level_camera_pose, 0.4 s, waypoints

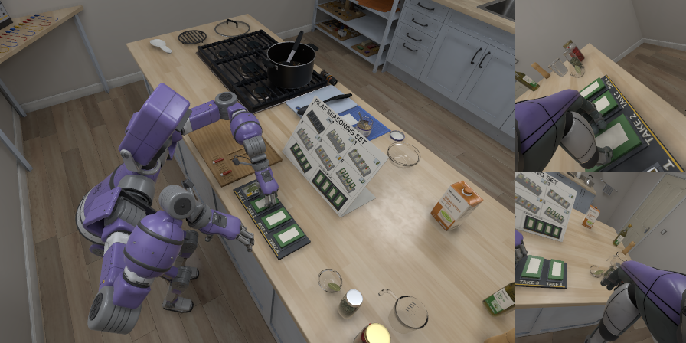R -83 783 428, 0 100 0, 100 0 -5, 96, tips 15 -12 123, 21 106 124, 4 106 125, -13 107 122. L 26 990 714, 0 100 0, -50 0 87, 29, tips 15 -24 123, 23 -68 125, 6 -68 125, -10 -40 65. Base. Camera 1953, 0 75 66, 100 0 0
R479696357500600500600500495096t500500500i500500500m500500500r500500500 L507748429500600500450500587029t500500500i500500500m500500500r500500500 B500500500

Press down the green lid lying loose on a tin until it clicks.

L507751429499600500450500587031t500500501i501499500m500498501r499500500
